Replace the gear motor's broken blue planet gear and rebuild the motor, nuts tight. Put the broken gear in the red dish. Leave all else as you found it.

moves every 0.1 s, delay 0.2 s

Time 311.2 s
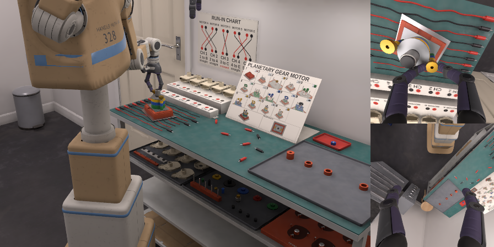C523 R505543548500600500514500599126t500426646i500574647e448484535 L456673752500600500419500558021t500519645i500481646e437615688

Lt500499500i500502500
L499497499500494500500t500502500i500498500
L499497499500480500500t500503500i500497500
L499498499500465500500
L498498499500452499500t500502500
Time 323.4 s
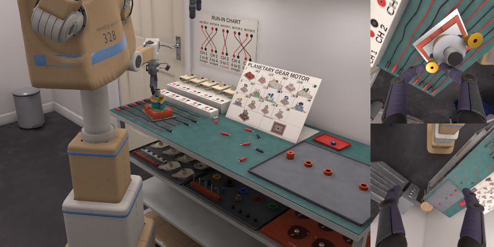C523 R505543548500600500514500599126t500426646i500574647e448485535 L455673751500600500487500401029t500523646i500478647e435616687

L499498499500515500500t500488496i500519493
L499498499500529500500t500484493i500525489
L499498499500544500500t500485494i500523490
L500498499500556500500t500486495i500522491
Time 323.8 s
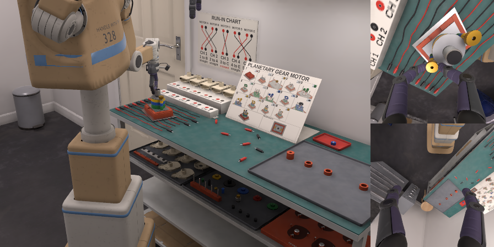C523 R505543548500600500514500599126t500426646i500574647e448485535 L455673751500600500481500402022t500519646i500481646e435616687

L500498499500560500500t500487495i500520492
L499498499500562500500t500488495
L499498499500562500500t500488496i500518493
L499498499500562500500t500489496i500517493
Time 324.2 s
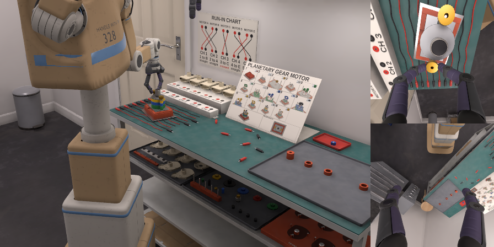C523 R504543548500600500514500599126t500426646i500574647e448485535 L456673752500600500418500443020t500519645i500482646e436616687

L500498499500562500500i500517494
L499498499500557500500i500516494
L499498499500536500500t500489496
Lt500490496i500515494
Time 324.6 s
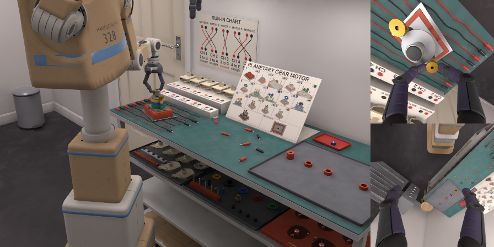C523 R505543548500600500514500599126t500426646i500574647e448485535 L456673752500600500405500530020t500519646i500482646e437615688

L499498499500502499500t500490497i500515495
Li500514495
hold
hold
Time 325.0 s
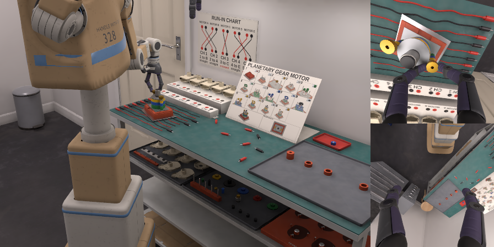C523 R505543548500600500514500599126t500426646i500574647e448485535 L456673752500600500419500558020t500519646i500482646e437615689

Lt500491497i500513496
Lt500492497i500512496
Li500511496
Lt500493498i500510497
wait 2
Lt500496498i500506498
L499498499500497500500t500499500i500501500
L499498499500485500500t500502500i500498500
L499498499500470500500t500504500i500496500
